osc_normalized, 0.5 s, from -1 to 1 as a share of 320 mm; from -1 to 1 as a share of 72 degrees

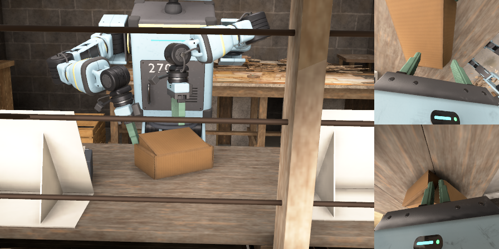R 552 -102 80, 1 29 -96, -100 2 0, 13. L 517 33 144, 4 2 -100, -96 -27 -4, 75. Base. Camera 1903 64 491, -97 0 -26, 0 100 1

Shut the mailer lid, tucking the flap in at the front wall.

[0.000, 0.000, 0.000, 0.000, 0.000, 0.000, 0.77, 0.056, -0.008, -0.056, 0.107, -0.260, 0.160, 0.03, 0.000, 0.000, 0.000]
